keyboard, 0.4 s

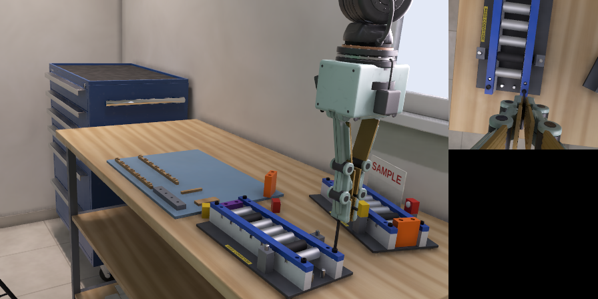R 221 286 696, 0 100 0, 84 0 54, 4. Base. Camera 429, 2 27 96, 100 -6 0

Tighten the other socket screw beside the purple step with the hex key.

> d1 r6 q7 x4
